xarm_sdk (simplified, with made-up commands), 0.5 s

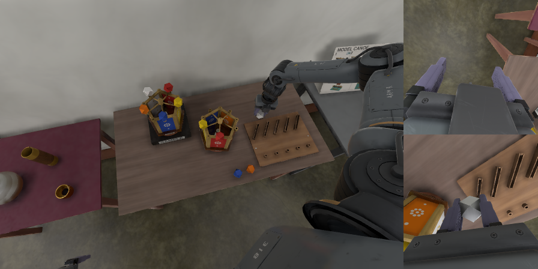R 337 -587 157, 0 0 -100, -77 -63 0, 35. L 341 399 195, 1 0 -100, 82 -58 0, 94. Base. Camera 203 -41 956, 29 -28 -92, -69 -72 0
right.set_servo_cartesian([337.3, -586.8, 157.2, -180.0, -0.3, -50.8])
right.set_gripper_position(319)
left.set_servo_cartesian([340.9, 399.0, 195.4, 179.7, -0.2, 54.8])
left.set_gripper_position(850)
base.move(0.0, 0.0, 0.0)

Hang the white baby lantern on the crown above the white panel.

right.set_servo_cartesian([349.9, -491.1, 214.7, -180.0, -0.3, -59.7])
right.set_gripper_position(295)
left.set_servo_cartesian([340.6, 399.2, 195.6, 179.8, -0.3, 54.8])
base.move(0.1, 0.1, 0.0)
